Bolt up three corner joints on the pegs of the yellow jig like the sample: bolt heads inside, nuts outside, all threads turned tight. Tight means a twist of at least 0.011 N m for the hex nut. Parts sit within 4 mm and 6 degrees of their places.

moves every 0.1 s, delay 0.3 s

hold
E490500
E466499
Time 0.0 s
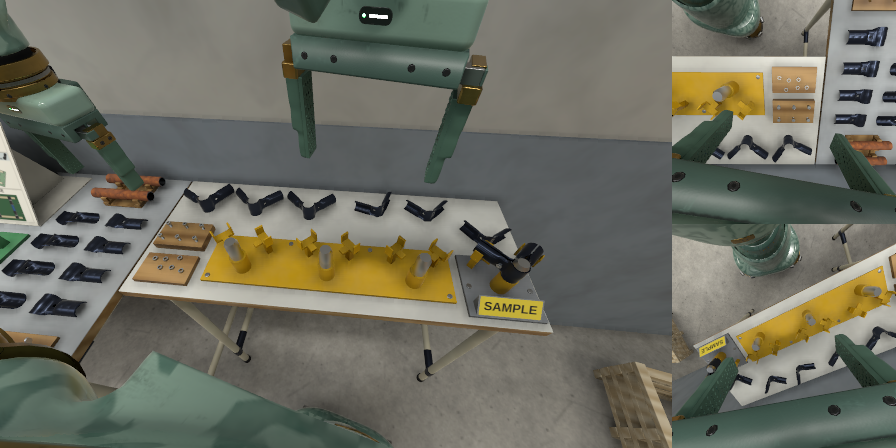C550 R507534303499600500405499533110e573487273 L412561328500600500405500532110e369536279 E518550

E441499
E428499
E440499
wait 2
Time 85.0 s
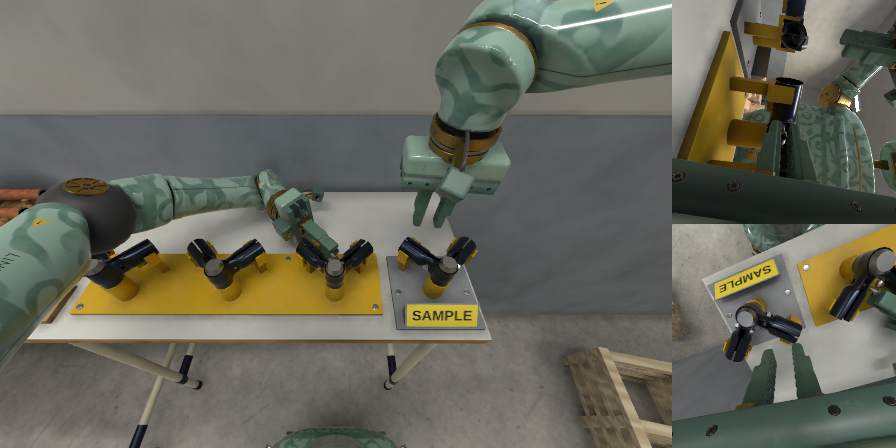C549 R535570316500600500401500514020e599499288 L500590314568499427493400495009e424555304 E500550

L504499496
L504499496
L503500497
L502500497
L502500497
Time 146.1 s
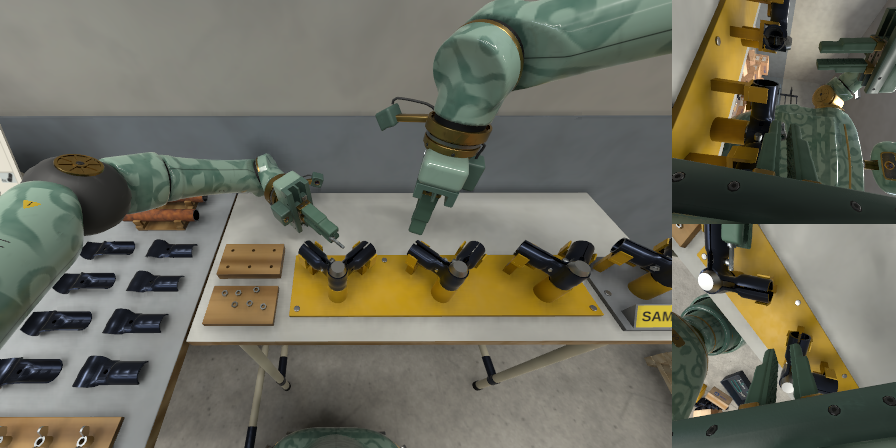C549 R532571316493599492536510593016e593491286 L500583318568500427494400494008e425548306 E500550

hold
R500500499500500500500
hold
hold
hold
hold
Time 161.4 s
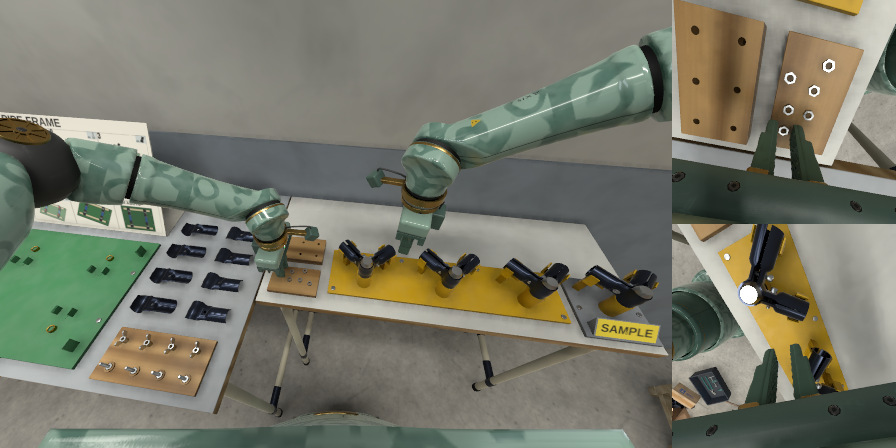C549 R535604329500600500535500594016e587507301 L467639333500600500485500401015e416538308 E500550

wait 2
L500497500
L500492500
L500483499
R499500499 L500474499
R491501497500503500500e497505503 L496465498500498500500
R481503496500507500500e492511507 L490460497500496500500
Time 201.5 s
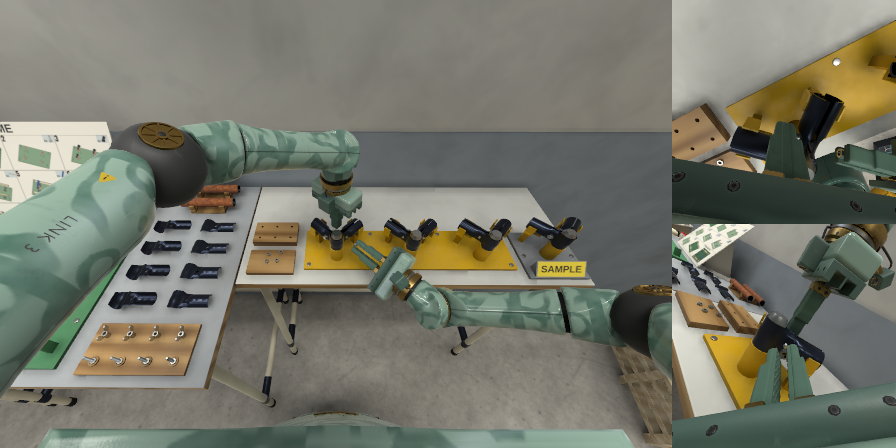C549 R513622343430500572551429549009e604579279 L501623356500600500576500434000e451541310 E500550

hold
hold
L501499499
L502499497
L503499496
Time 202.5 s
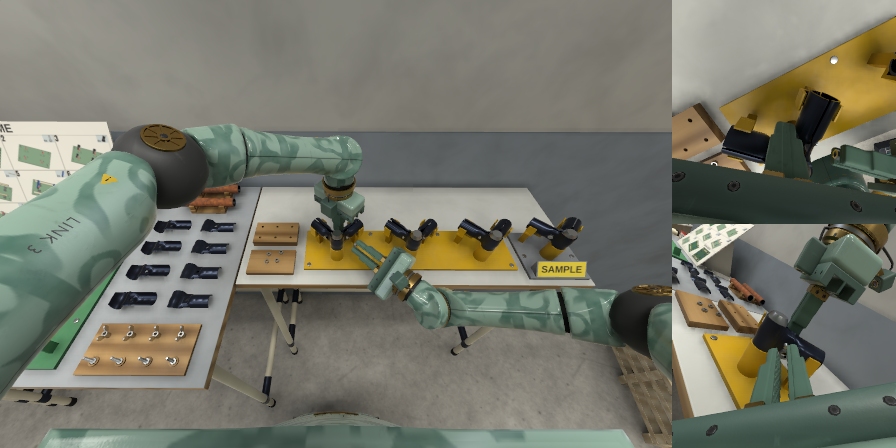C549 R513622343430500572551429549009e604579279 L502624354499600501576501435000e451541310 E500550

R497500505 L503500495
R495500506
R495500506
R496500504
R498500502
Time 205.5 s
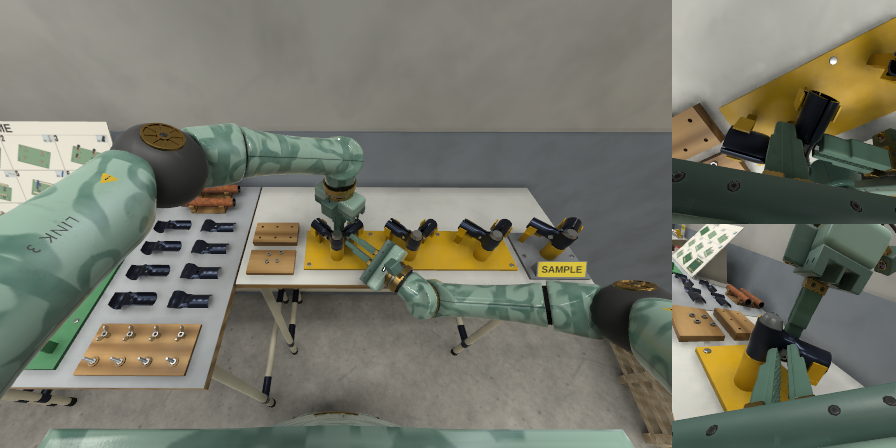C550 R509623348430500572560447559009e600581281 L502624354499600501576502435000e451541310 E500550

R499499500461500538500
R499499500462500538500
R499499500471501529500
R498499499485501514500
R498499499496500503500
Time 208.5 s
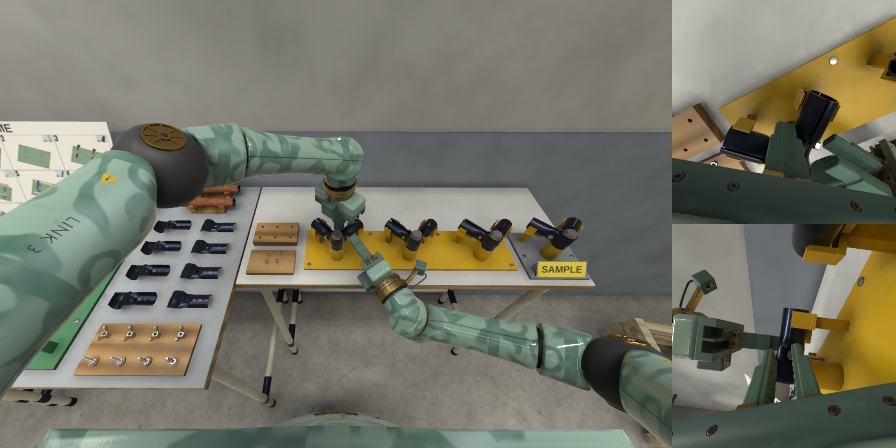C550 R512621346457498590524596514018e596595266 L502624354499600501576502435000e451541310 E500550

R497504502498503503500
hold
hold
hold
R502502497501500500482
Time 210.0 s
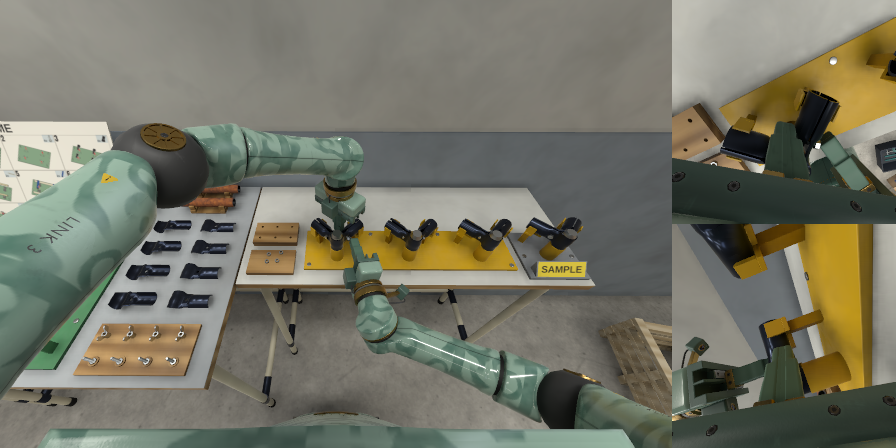C550 R512625347483507598490599491000e583604259 L502624354499600502576502435000e451541310 E500550

R496493497
R499490499
R503490503
R505497505
R504506504 L503500495
R500510500
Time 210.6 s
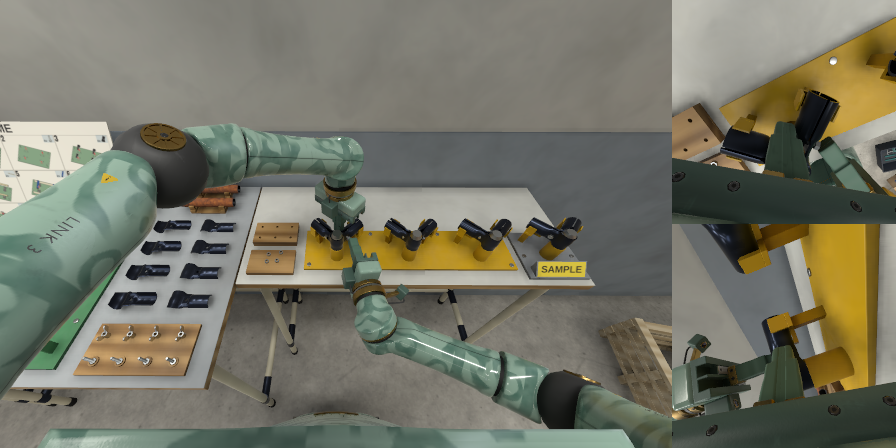C549 R511624347483508598490599491000e583604258 L502624354499600502576502435000e451541310 E500550

R496510496
R494501495
R495492495
R499487500
R503489504
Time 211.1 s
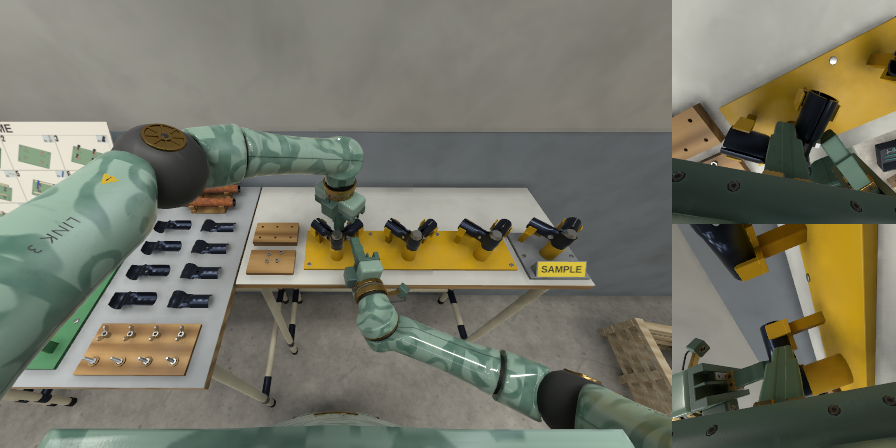C549 R512626348483507598490599491000e582604259 L502624354499600501576502434000e451541310 E500550

R505497505
R505506505
R501511501
R496509496
R494501494
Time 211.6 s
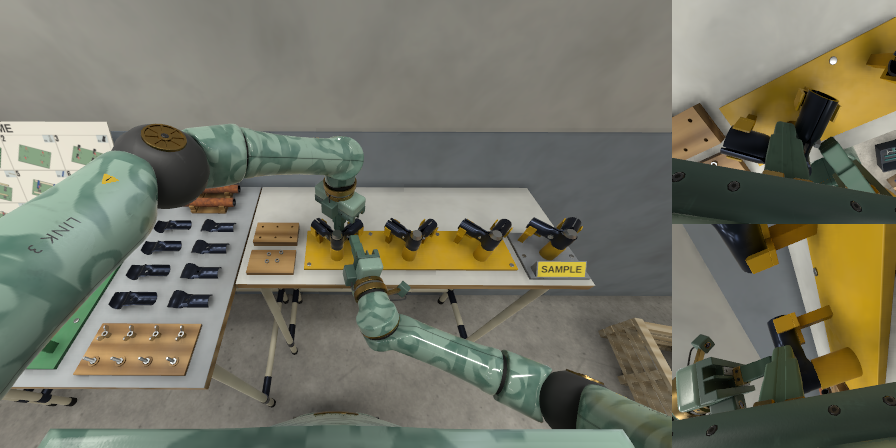C549 R512623348483507598490599491000e583604259 L502624354499600501576502435000e451541310 E500550

R495491495
R500487500
R504489504
R505497505
R505505506
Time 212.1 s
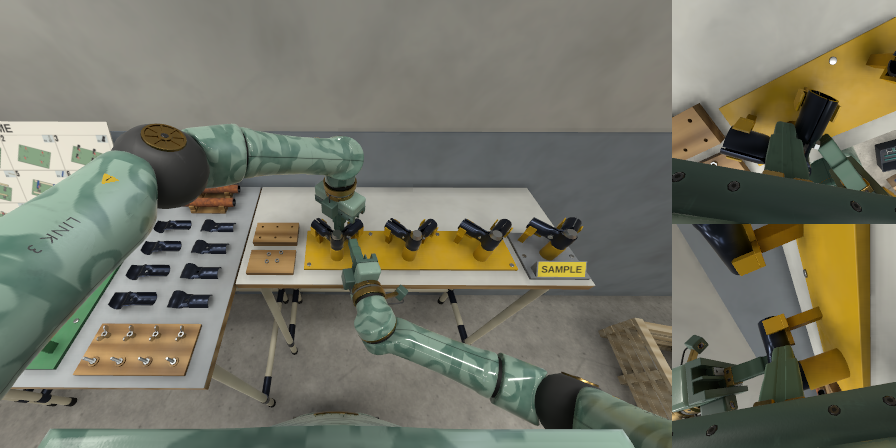C550 R511625347483508598490599491000e582605258 L502624354499600501576502435000e451541310 E500550

R503509503
R500510501
R496501497
R495492495
R499487500
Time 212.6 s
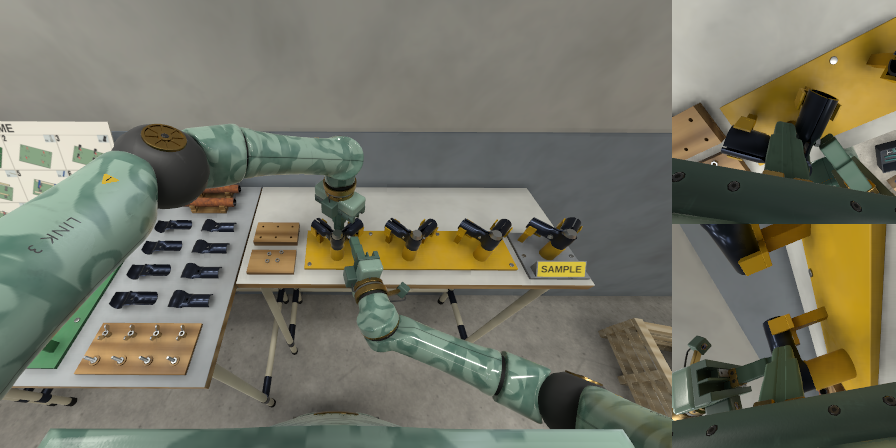C549 R512625348483507598490599491000e583604259 L502624355499600502576502435000e452541310 E500550

R503489504
R504497505
R505506505
R501511502
R496511498
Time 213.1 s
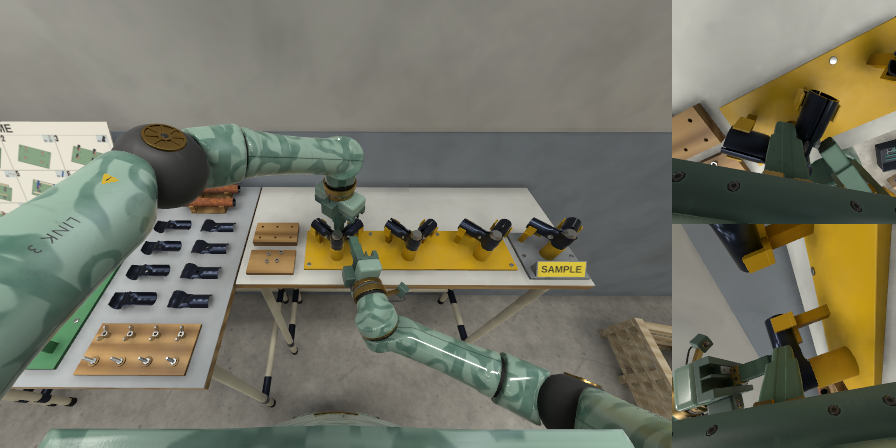C549 R511623347483508598490599491000e583605258 L502624354499600501576502435000e451541310 E500550

R494500494
R495492495
R499488499
R503489504
R505497505
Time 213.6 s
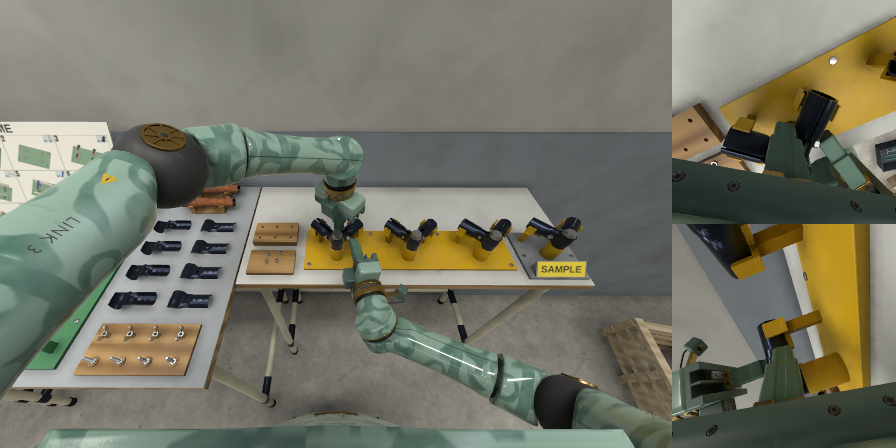C549 R511626348483507598490599491000e581605257 L502624354499600501576502435000e451541310 E500550

R504505504
R500510500
R495509496
R494501494
R495492495
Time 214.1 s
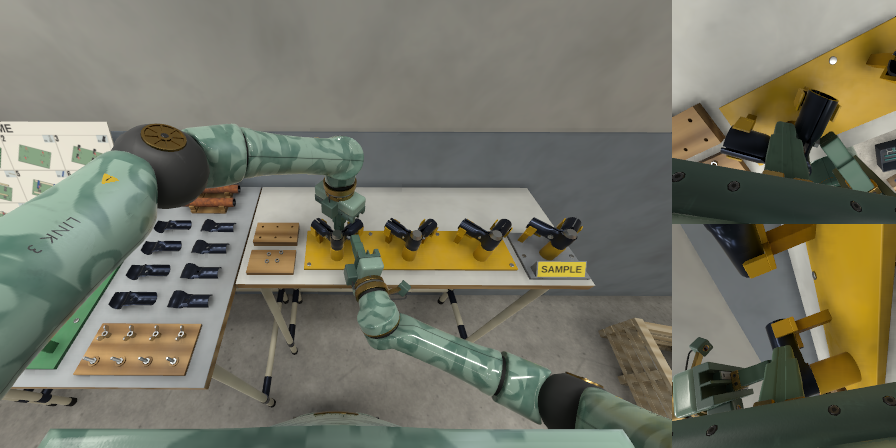C549 R513624349483507598490599491000e583605258 L502624354499600501576502434000e451541310 E500550

R499487499
R503488504
R505497505
R505506505
R500512500
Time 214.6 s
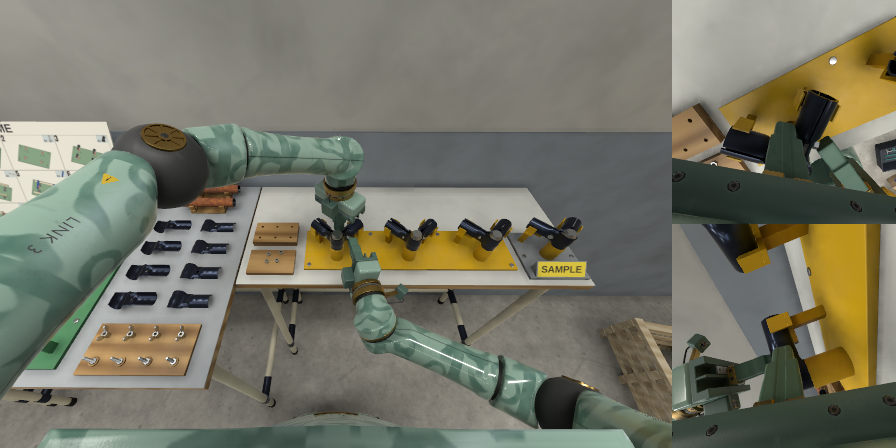C549 R511624347483508598490599491000e582605257 L502624354499600501576502434000e451541310 E500550

R495513494
R494500493
R494491494
R499487500
R504489504
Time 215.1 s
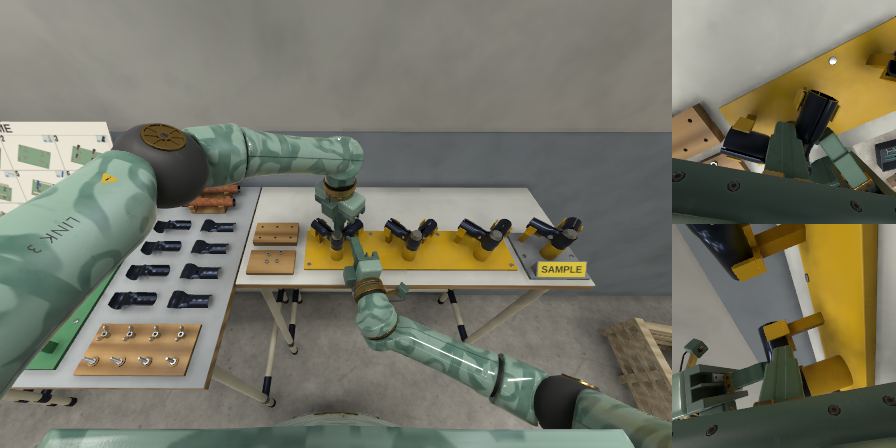C550 R512626348484507598490599491000e581605257 L502624354499600501576501434000e451541310 E500550

R506497506
R506505506 L503500494
R504510504 L503500495
R500510501
R495501496 L503500495498500499500
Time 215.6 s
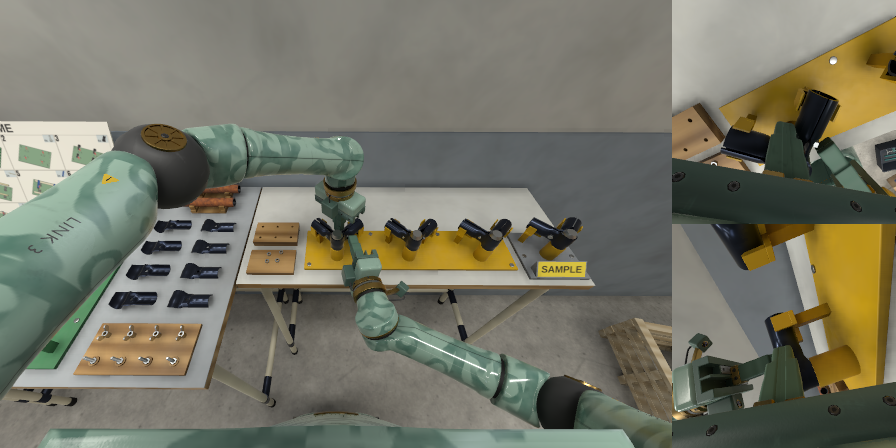C549 R511623348482508598490599490000e582605257 L502624354499600501576502435000e452541310 E500550

R495493495
R499488499
R503489504
R505497506
R504505505
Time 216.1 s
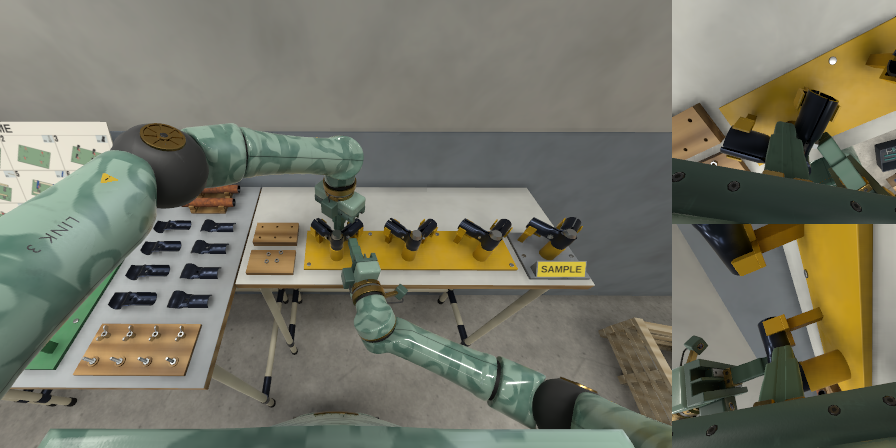C549 R511625347483507598490599491000e581606256 L502624354499600501576501435000e451541310 E500550

R500507501 L503501495
R496506496
hold
R497501497
hold
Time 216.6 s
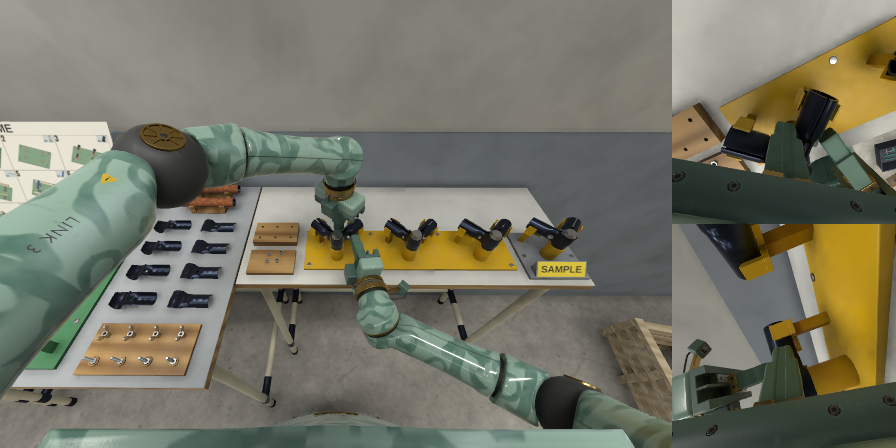C549 R512624349483507598490599491000e581605257 L502624354499600501576501435000e451541310 E500550

hold
R501498496
R502496494500500500518
R502496494500500500500
R501496497 L503500495
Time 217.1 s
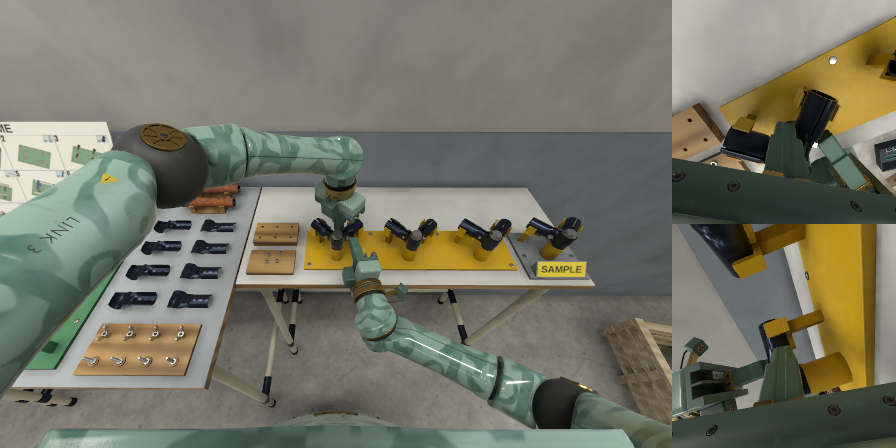C549 R512626348484507598490599491000e581606256 L502624354499600501576501435000e451541310 E500550

hold
hold
hold
R500498503 L503500494
R499497507
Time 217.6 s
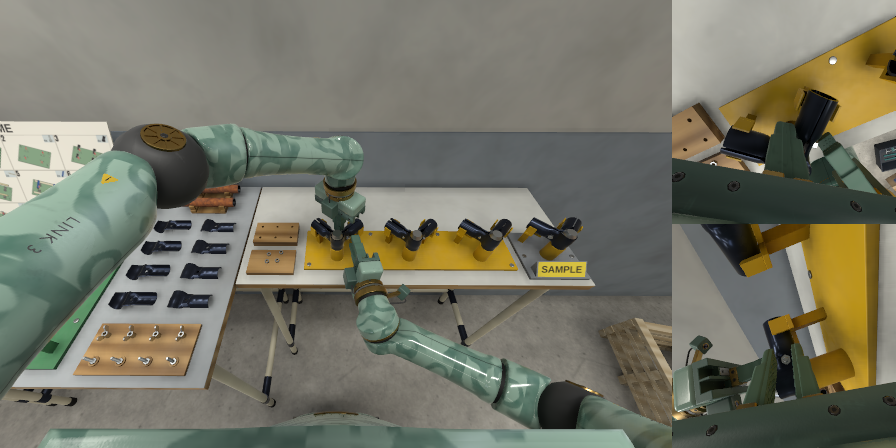C549 R512624347483508598490599491018e582606255 L502624354499600501576501435000e451541310 E500550

R497495504
R497494498
R498494496
R498493496
R500491498
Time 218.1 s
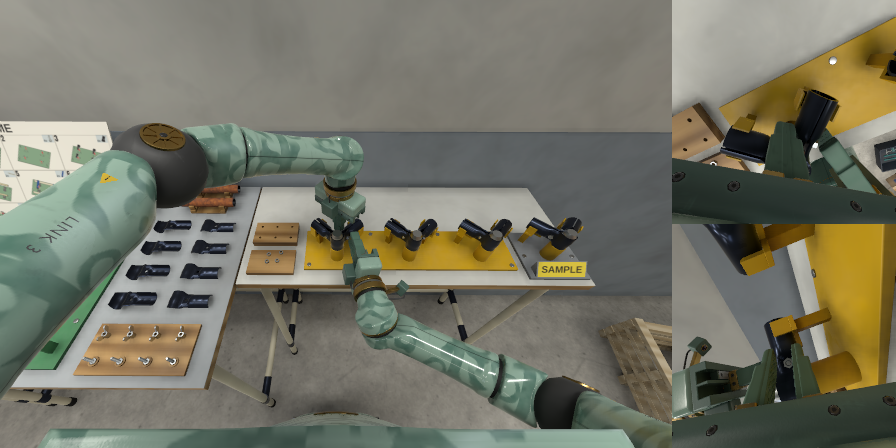C550 R511623349483508598490599491018e581605257 L502624354499600501576501435000e451541310 E500550

R501489499
R502494497
R502501493
R502509495
R502514500
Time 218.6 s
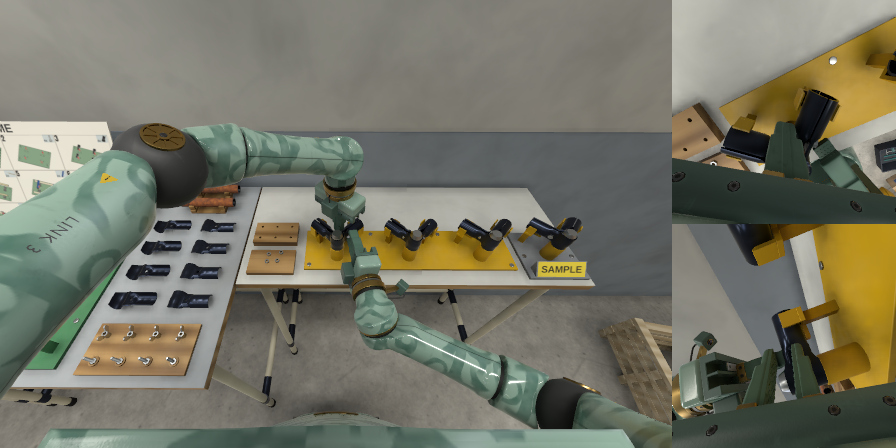C549 R511620348483508598490599490018e581606256 L502624354499600501576501435000e451541310 E500550

R502509505
R501500507
R499495503
R498494498
R498494496
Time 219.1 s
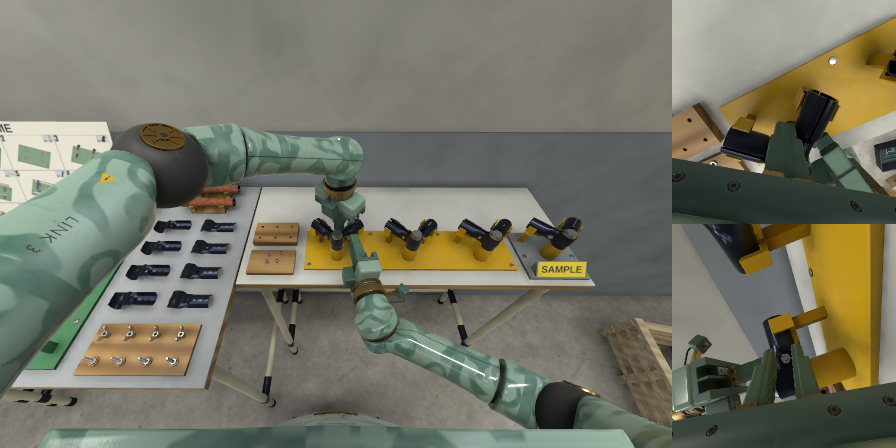C550 R512624348483507598490599491018e581606256 L502624354499600501576501435000e451541310 E500550

R498493497
R499491498
R501489498
R503492496
R502501493
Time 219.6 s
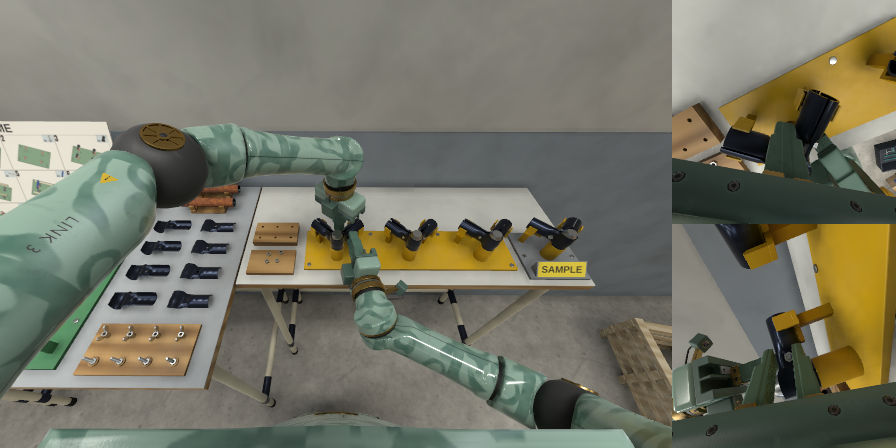C550 R510622348483508598490599490019e581606256 L502624354499600501576501435000e451541310 E500550

R502509495e502500500
R502514500
R502509505
R500501507
R499495503
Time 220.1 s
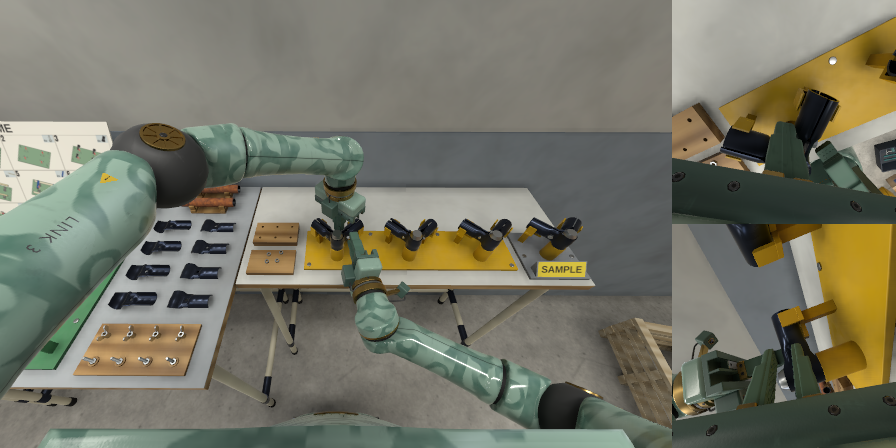C549 R511621346483508598490599491018e582606255 L502624354499600501576501435000e451541310 E500550

R498493498
R498494496
R498493497
R500491498
R501489499
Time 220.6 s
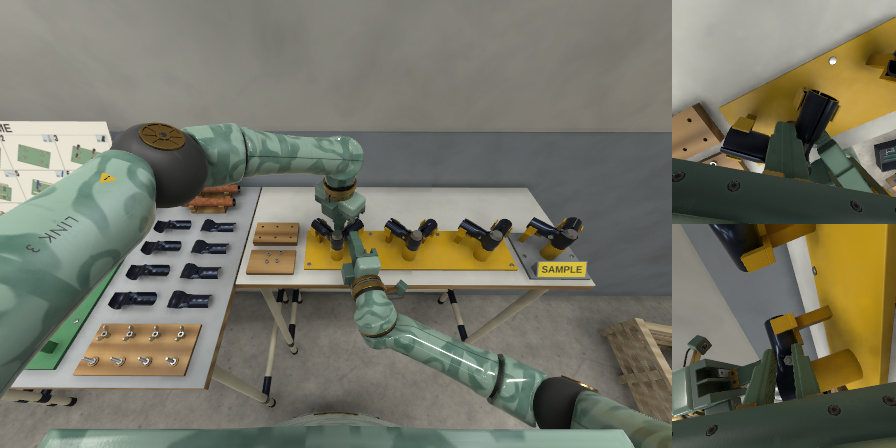C550 R511623348483508598490599491019e581605257 L502624354499600501576501435000e451541310 E500550

R502492497
R502500493
R502509495
R503514500
R502509505
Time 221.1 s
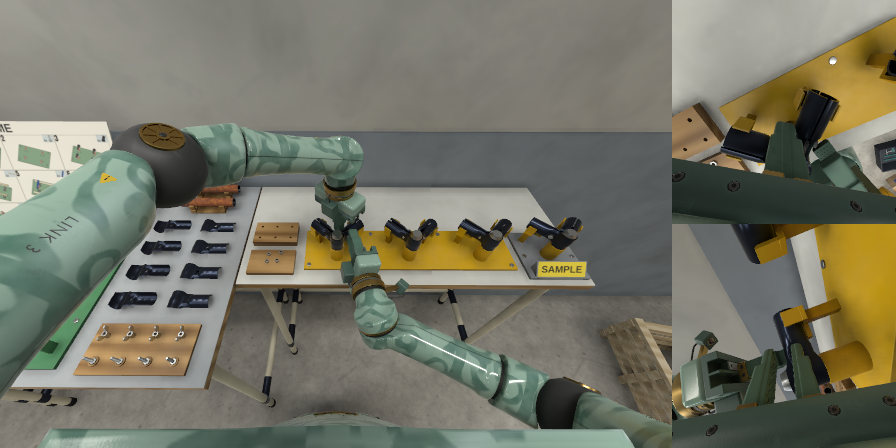C550 R510619347483508598490599490018e582606256 L502624354499600501576501435000e451541310 E500550

R501501507
R499495503
R498493498
R498493496
R498493496
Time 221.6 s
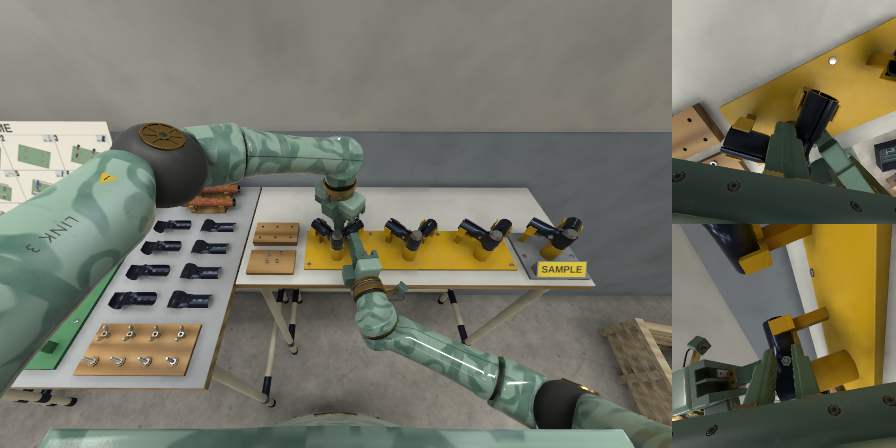C550 R511624349483507598490599491018e581606256 L502624354499600501576501435000e451541310 E500550

R499491498
R501489499
R502492497
R502501493
R502509495
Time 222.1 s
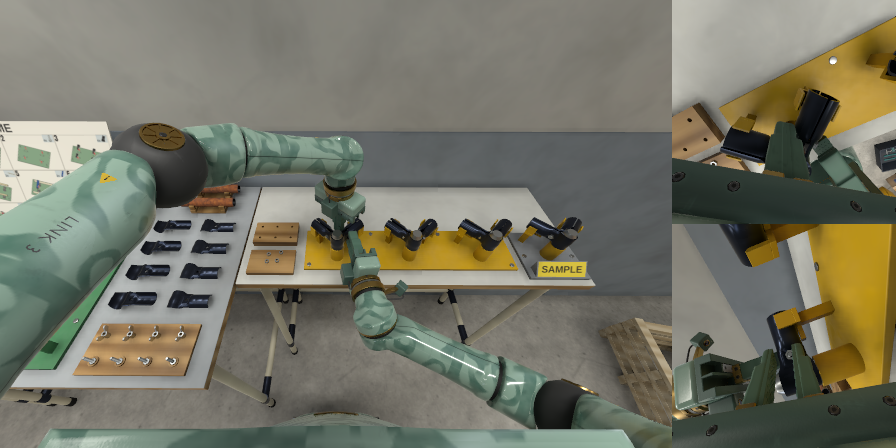C549 R510621348483508598490599490019e581606256 L502624354499600501576501435000e451541310 E500550

R502514499
R502509500e501498503
R502502499e503498503
R502499499
hold
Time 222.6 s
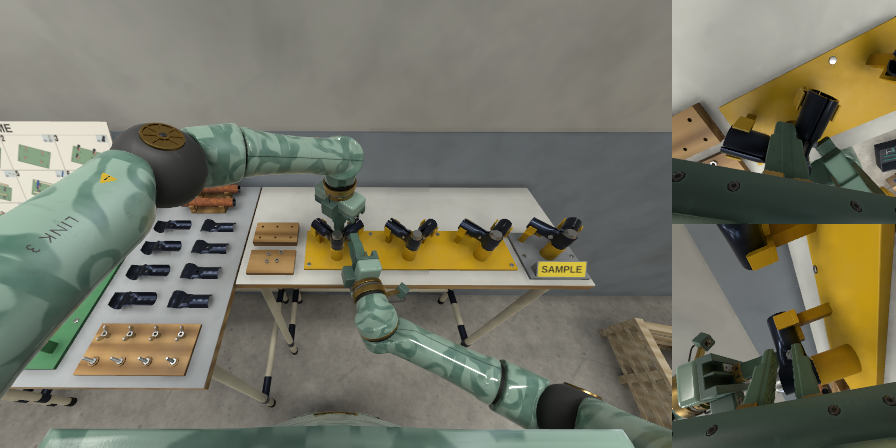C549 R511623347483508598490599491018e581606255 L502624354499600501576501435000e451541310 E500550

hold
R500499501505500495500
R500499502511500489500
R500498501513500487500
R499498500512500488500
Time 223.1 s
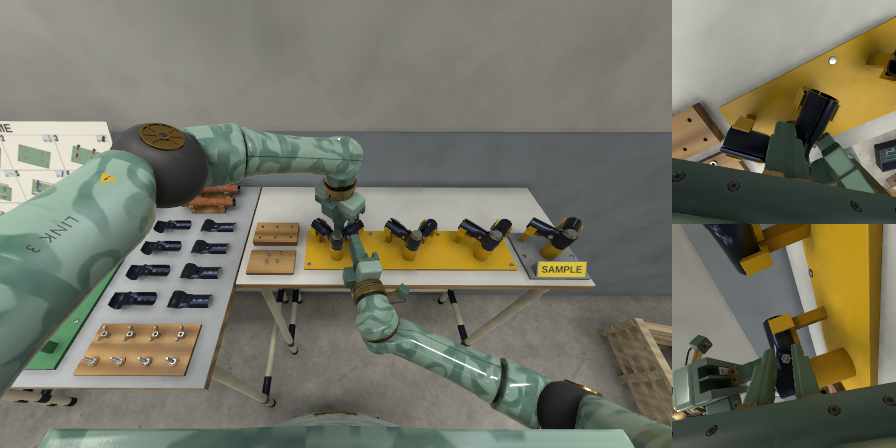C550 R512624347483507598491599492018e582606256 L502624354499600501576501435000e451541310 E500550

R499498500508500492500
R499499501
R499499500
hold
R500499499500500500482
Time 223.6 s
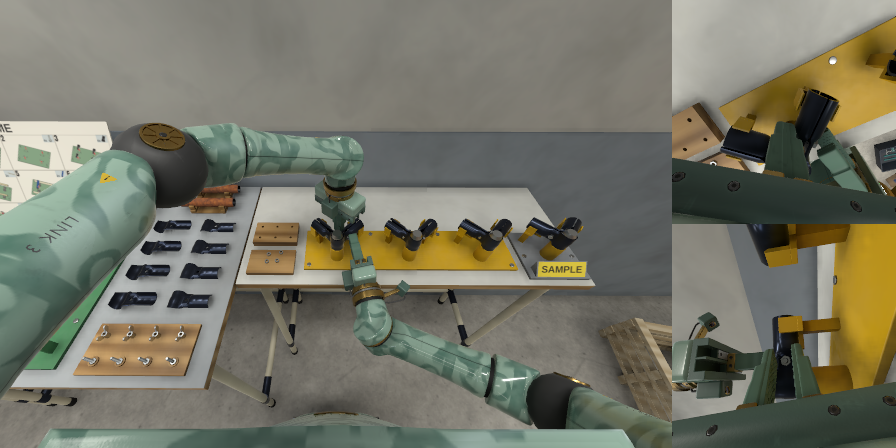C550 R511623348483492598510599510018e580605258 L502624354499600501576501435000e451541310 E500550

hold
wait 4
R501499499500500501500
R501499499496500504500
R500500499492500508500
R500500498491500510500
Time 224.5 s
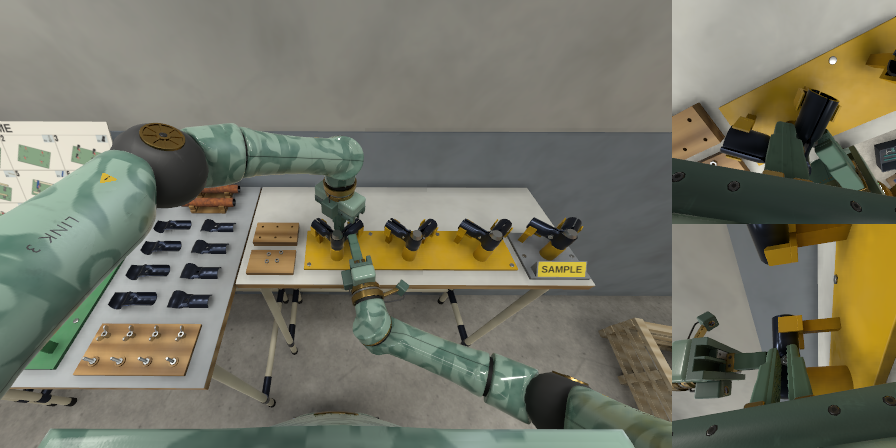C550 R511623348483492598510599510009e579605258 L502624354499600501576501435000e451541310 E500550

R500499498491500510500
R500499498490500510500
R500499498491500510500
hold
R500499499499500502500
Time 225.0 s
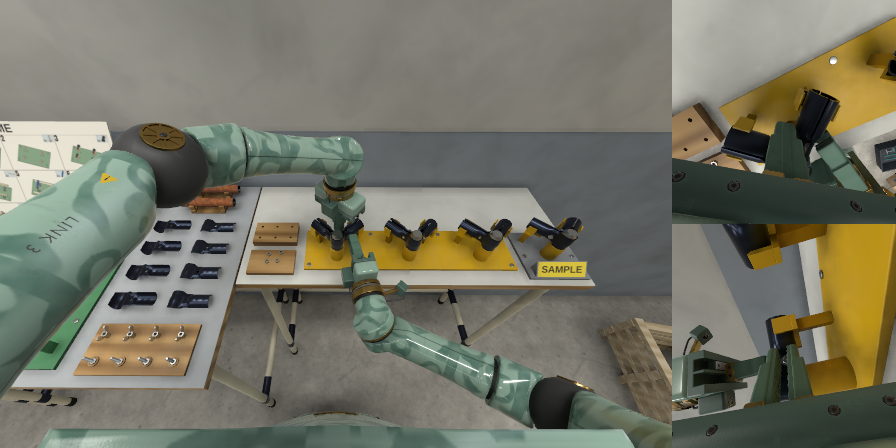C550 R511624348484503599497600497009e580606257 L502624354499600501576501435000e451541310 E500550

hold
hold
R500499499500500500510
R500499499500500500509
hold
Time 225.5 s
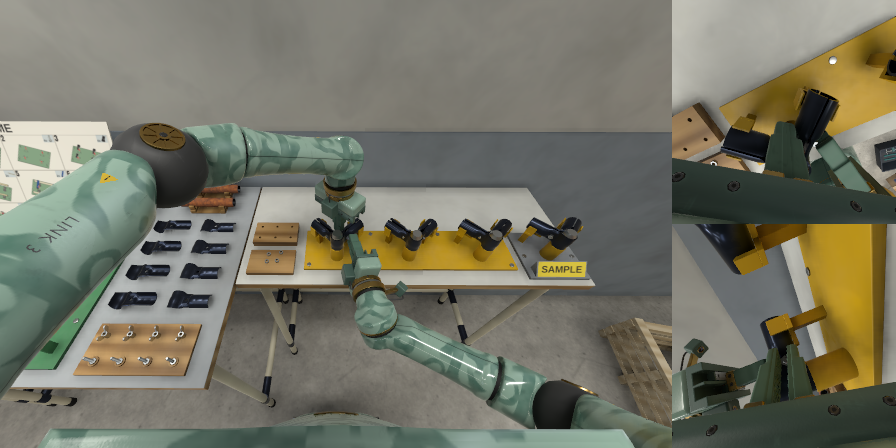C550 R511624348483510598488599488009e581606256 L502624354499600501576501435000e451541310 E500550

hold
hold
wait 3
R502498495 L502499497
R503496490 L501496499
R503490485 L500484502
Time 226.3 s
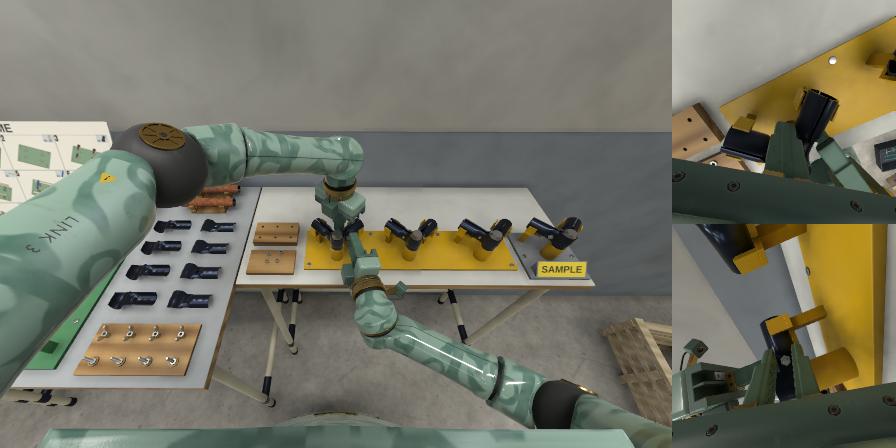C550 R511624348483510598488599488018e580606256 L502624354499600501576501435000e451541310 E500550

R503482483 L498472503
R504470482e512497493 L492464501
R504460483e513496496 L484463496499500500516
R503458486498498498500e514495501 L468472487499501500500
R503463489495494493497 L456483480499502499500
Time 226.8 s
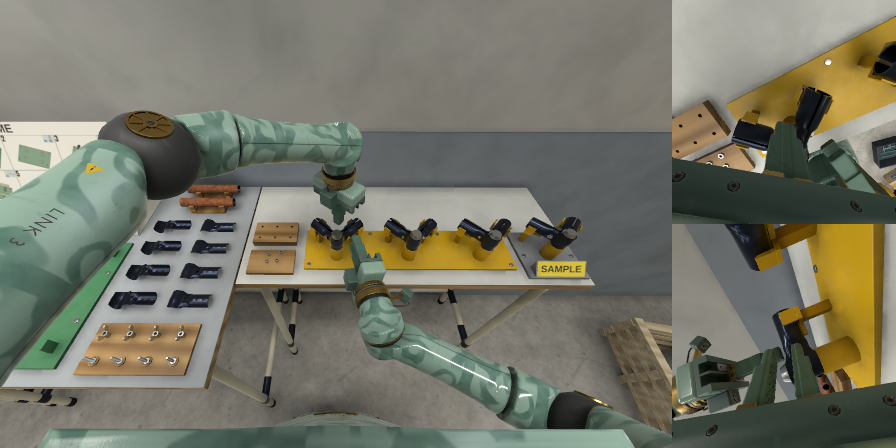C549 R512618342483510598488599488018e583606253 L501616355500600500576500434000e450538311 E500550

R505477492491486486500 L457489480e453479495
R508493494486480480500 L469493485499501500500e468486494
R512501496483477476500 L484497491
R514504496482476474500
R514505495481475473500 L499500500499500500500
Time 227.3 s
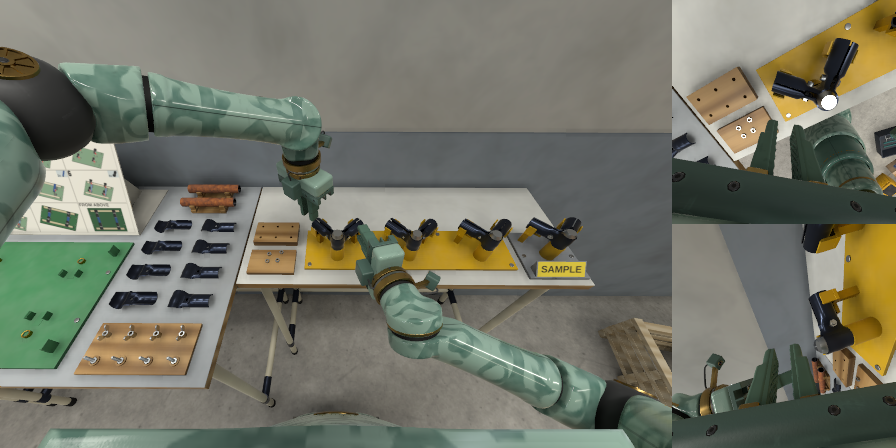C549 R515602336471524593506597477015e595601255 L484604348501600500574499433016e429524310 E500550

R515505494480475473500
R517504494480475474500 L500500499
R519503494481475474500
R520502494481476474500
R521502495481476473500
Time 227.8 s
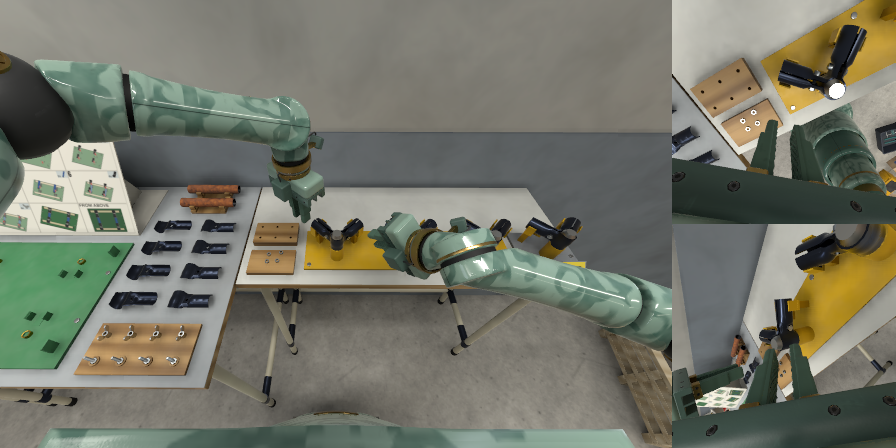C549 R522604333459569560562569462015e611576274 L481604347501600499574499433016e424523309 E500550

R521501495481476473500
R521499495481477474500
R517498497485482479500
R513498498489487485500
R507499499494493491500
